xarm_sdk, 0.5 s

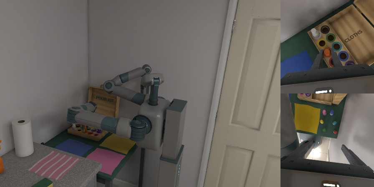R 241 -370 344, 0 0 -100, 0 -100 0, 128. L 675 -105 79, 38 -18 -91, -43 -90 0, 31. Base. Camera -364 1467 1073, 31 -89 -34, -93 -35 6
right.set_servo_cartesian([241.4, -370.1, 344.0, -179.9, 0.1, 0.0])
right.set_gripper_position(850)
left.set_servo_cartesian([674.9, -105.3, 78.8, 180.0, -24.9, -25.6])
left.set_gripper_position(203)
base.move(0.0, 0.0, 0.0)

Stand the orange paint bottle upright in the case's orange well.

right.set_servo_cartesian([241.3, -370.2, 344.0, -179.9, 0.2, 0.0])
left.set_servo_cartesian([674.5, -105.2, 63.6, 180.5, -24.8, -25.8])
left.set_gripper_position(182)
base.move(0.1, 0.1, 0.0)
